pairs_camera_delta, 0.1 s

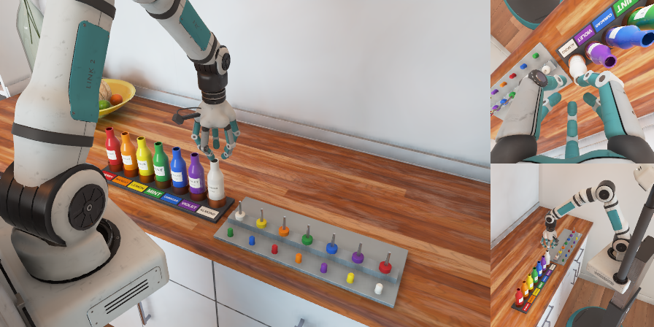R -76 -37 1058, 1 82 57, 47 -51 72, 40, tips 0 -28 146, 27 -9 146, 16 23 146, -17 23 146, -27 -8 147. Base. Camera 774, -1 -82 -57

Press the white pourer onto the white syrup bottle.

position x=+22 y=+31 z=-9 rotation rx=-0.2 ry=+0.0 rz=+0.0 grip=+1 thumb thumb_x=+0 thumb_y=+0 thumb_z=+0 index index_x=+0 index_y=+0 index_z=+0 middle middle_x=+0 middle_y=+1 middle_z=+0 ring ring_x=+0 ring_y=+0 ring_z=+0 little little_x=+0 little_y=+0 little_z=+0 | base forward=+0 left=+0 turn_left=+0.0
